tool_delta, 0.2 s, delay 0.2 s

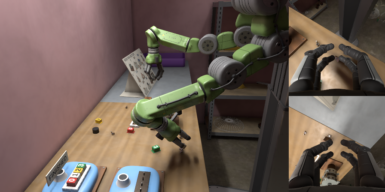R 45 389 1263, 0 100 0, 94 0 35, 19, tips 19 -17 146, 18 18 146, -18 18 147, -18 -18 147. L 142 502 761, 61 69 39, 46 8 -88, 11, tips 18 12 146, 18 -15 146, -18 -13 147, -18 13 147. Base. Camera 563, -1 37 93, 100 4 0

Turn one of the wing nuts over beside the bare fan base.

R500501500500500500501t500500500i500501500m500500500r500500500 L499494502459479536489t500493500i500506500m500508500r500492500 B500500500
